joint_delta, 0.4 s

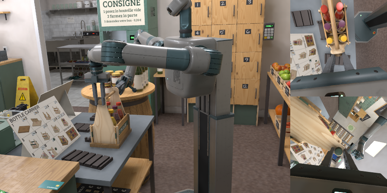R joints 33 104 -94 124 37 57 73, 343 -374 272, 59 81 0, -39 28 88, 40. L joints 101 -4 -98 92 -79 81 -31, 493 -167 271, -1 -1 -100, -81 59 0, 29. Torso joints 747. Base. Camera 816 1316 724, -35 -89 -28, -92 38 -5

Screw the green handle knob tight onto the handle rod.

R500500501499500500502460 L500500500500500500501471 B500500500
